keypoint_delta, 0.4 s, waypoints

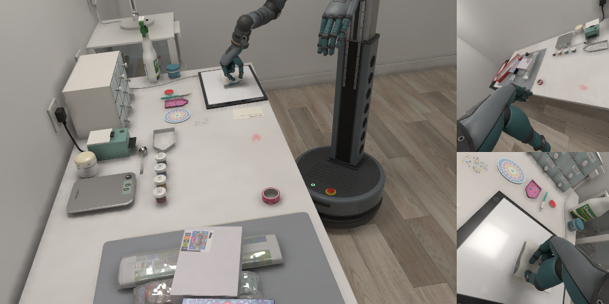R -27 681 1478, 26 96 13, -96 26 1, 6, tips 15 31 124, 16 60 124, 6 44 73, -10 40 65, -21 39 59. L 250 410 1065, 0 100 0, 62 0 79, 96, tips 15 12 123, 21 -106 124, 4 -106 125, -13 -107 122, -28 -104 102. Camera 1459, -5 58 82, 100 9 0

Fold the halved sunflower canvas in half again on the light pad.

R503511500503498500495500500t500498501i499505502m500500501r500500501l500500500 L500500500500500500499500500
